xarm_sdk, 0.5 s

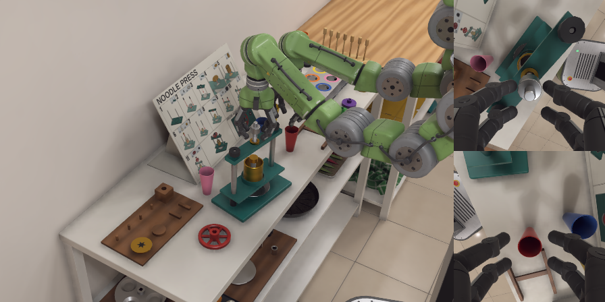R 482 -307 150, 0 0 -100, 82 -58 0, 45, tips 18 -31 146, 18 31 147, -18 31 147, -18 -31 147. L 551 -66 251, 0 0 -100, -99 -12 0, 30, tips 19 23 147, 18 -23 147, -18 -23 146, -18 23 146. Base. Camera 369 1242 1216, 15 -77 -62, -98 -20 1
right.set_servo_cartesian([482.0, -306.6, 149.9, -179.9, -0.1, 54.6])
right.set_gripper_position(305)
right.move_thumb(17.9, -30.5, 146.3)
right.move_index(18.4, 30.7, 146.8)
right.move_middle(-18.4, 30.9, 146.6)
right.move_ring(-18.4, -31.3, 146.5)
left.set_servo_cartesian([550.8, -65.7, 251.3, -179.9, 0.1, -83.3])
left.set_gripper_position(203)
left.move_thumb(18.8, 23.2, 146.7)
left.move_index(18.4, -22.8, 146.8)
left.move_middle(-18.4, -22.6, 146.3)
left.move_ring(-18.4, 23.2, 146.1)
base.move(0.0, 0.0, 0.0)

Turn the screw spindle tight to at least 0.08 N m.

right.set_servo_cartesian([482.2, -306.8, 149.8, -180.0, 0.0, 54.6])
right.set_gripper_position(304)
right.move_thumb(17.9, -30.7, 146.3)
right.move_index(18.4, 31.3, 146.7)
right.move_middle(-18.4, 31.4, 146.5)
right.move_ring(-18.4, -30.5, 146.7)
left.set_servo_cartesian([549.7, -65.4, 251.4, -180.0, 0.1, -80.2])
left.set_gripper_position(122)
left.move_thumb(18.8, 15.3, 146.7)
left.move_index(18.4, -16.9, 146.8)
left.move_middle(-18.4, -15.1, 147.3)
left.move_ring(-18.4, 15.7, 147.1)
base.move(-0.1, 0.1, 0.0)
